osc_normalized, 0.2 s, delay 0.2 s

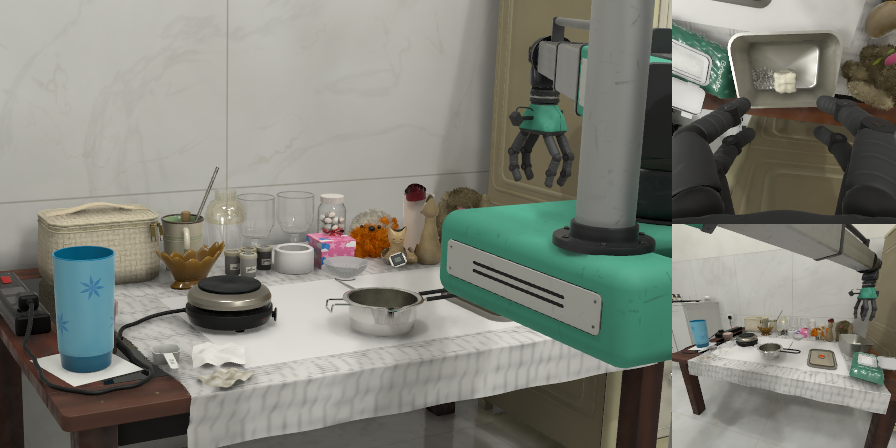R 921 -551 209, 0 0 -100, 99 16 0, 66, tips 18 -41 147, 18 41 147, -18 41 147, -18 -41 147. Camera -729 813 552, 86 -47 -21, -47 -88 3

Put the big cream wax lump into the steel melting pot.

[0.000, 0.000, -0.130, 0.000, 0.000, 0.000, -0.05, 0.000, 0.000, 0.000, 0.000, 0.000, 0.000, 0.000, 0.000, 0.000, 0.000, 0.000, 0.000]
